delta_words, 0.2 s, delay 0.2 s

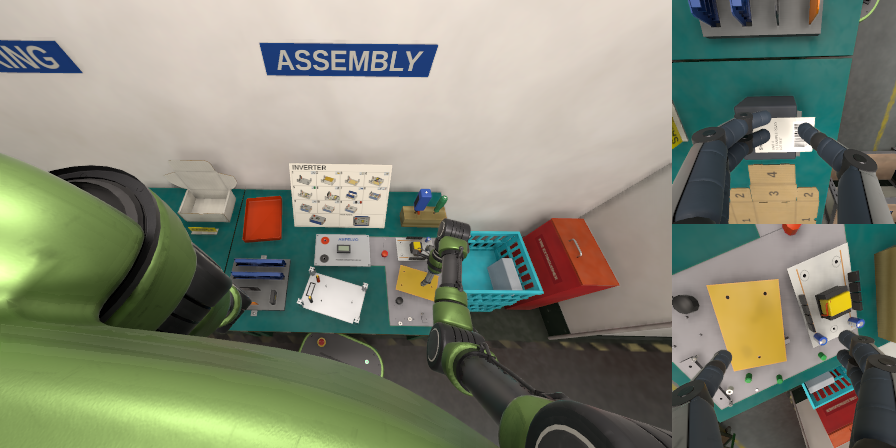R 346 899 319, 6 98 18, 30 -19 93, 118, tips 0 -68 146, 12 67 147, -12 67 147. L -559 864 251, 0 100 0, -14 0 -99, 29, tips 0 24 145, 12 -22 146, -12 -22 146. Base. Camera 1016, 0 87 49, 100 0 0

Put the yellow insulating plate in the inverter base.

R left 2 away 4 tipaway 0 open 1t500500501i500500500m500500500 L left 2 down 2 away 4 tipaway 0 open 1t500500500i500500500m500500500 B501501500
